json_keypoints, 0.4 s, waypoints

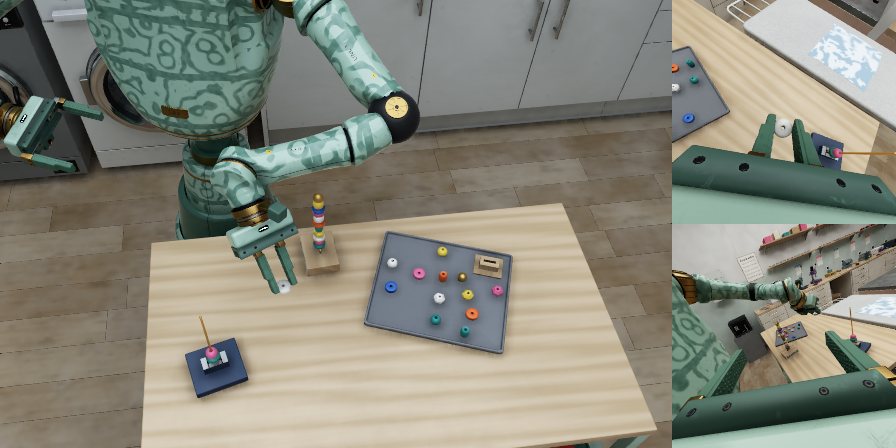R 345 -83 317, 2 100 -7, 99 -3 -14, 110. L 483 332 199, 50 49 -72, 70 -71 0, 24. Base. Camera 1075 565 1204, -59 -14 -80, -23 97 0
{"right": {"points": [341.9, -202.2, 325.6, 280.4, -80.4, 326.1, 409.1, -84.7, 308.0]}, "left": {"points": [424.0, 273.6, 285.2, 498.8, 316.5, 199.0, 468.0, 347.8, 198.9]}, "base": [0.0, 0.0, 0.000]}

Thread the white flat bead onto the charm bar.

{"right": {"points": [341.6, -202.2, 325.7, 280.1, -80.4, 326.2, 408.8, -84.7, 308.2]}, "left": {"points": [506.8, 147.5, 318.6, 583.0, 187.1, 232.3, 555.9, 217.8, 232.2]}, "base": [0.3, -0.2, 0.000]}
